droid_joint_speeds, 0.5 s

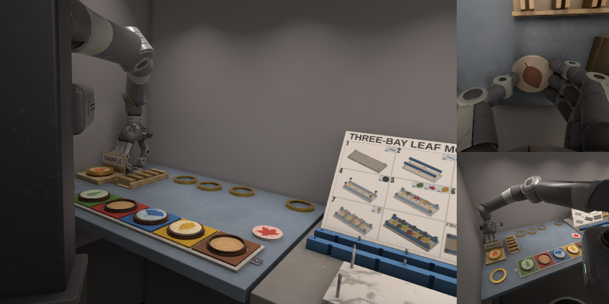R joints 32 87 48 44 -77 77 -147, 771 -197 30, 0 0 -100, -61 79 0, 50, tips 0 -36 176, 30 34 178, 0 38 178, -30 34 178. Torso joints 920. Base. Camera -583 -176 358, 94 -30 -19, -29 -95 7

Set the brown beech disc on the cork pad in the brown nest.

[0.03, -0.08, 0.00, 0.08, 0.02, 0.02, 0.01, 0.77, 0.000, 0.014, -0.004, 0.000, -0.008, -0.002, 0.000, -0.009, -0.002, 0.000, -0.006, -0.002, 0.000, 0.000, 0.000, 0.000]
